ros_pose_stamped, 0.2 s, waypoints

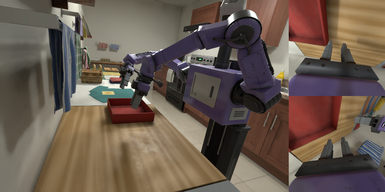R 511 -226 179, 30 71 -64, -32 70 64, 29. L 497 -22 136, 25 -12 -96, 11 99 -10, 31. Base. Camera 689 623 393, -33 -90 -30, -94 31 11
right_pose: {position: {x: 0.5109, y: -0.2257, z: 0.1787}, orientation: {x: -0.094, y: 0.900, z: 0.374, w: 0.203}}
right_gripper: {position: 0.0289}
left_pose: {position: {x: 0.4972, y: -0.0216, z: 0.1365}, orientation: {x: 0.049, y: 0.989, z: -0.055, w: 0.129}}
left_gripper: {position: 0.0306}
base: {forward: 0.0000, left: 0.0000, turn_left: 0.000}

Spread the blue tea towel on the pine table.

right_pose: {position: {x: 0.5289, y: -0.2011, z: 0.1897}, orientation: {x: -0.128, y: 0.876, z: 0.389, w: 0.254}}
left_pose: {position: {x: 0.5126, y: 0.0202, z: 0.1538}, orientation: {x: 0.075, y: 0.975, z: -0.079, w: 0.192}}
base: {forward: -0.0001, left: 0.0000, turn_left: 0.000}
